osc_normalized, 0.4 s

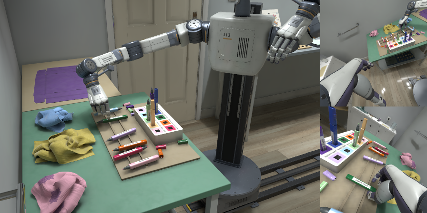R 595 -442 854, -13 12 -98, 66 75 0, 16, tips 15 25 125, 16 69 125, 6 43 74, -10 40 66, -21 39 59. L 412 212 1162, -19 -9 -98, -87 47 12, 96, tips 15 12 123, 21 -106 124, 4 -106 125, -13 -107 122, -28 -104 102. Base. Camera 1511 245 1456, -81 -38 -45, -42 91 0

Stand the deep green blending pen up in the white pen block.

[-0.002, -0.001, -0.044, -0.012, 0.002, 0.002, 0.77, 0.001, 0.043, -0.006, -0.006, -0.017, 0.000, 0.000, 0.000, 0.000, 0.000, 0.000, 0.000, 0.000, 0.000, 0.000, 0.000, 0.000, 0.000, 0.000, 0.000, 0.000, -1.00, 0.000, 0.000, 0.000, 0.000, 0.000, 0.000, 0.000, 0.000, 0.000, 0.000, 0.000, 0.000, 0.000, 0.000, 0.000, 0.000, 0.000, 0.000]
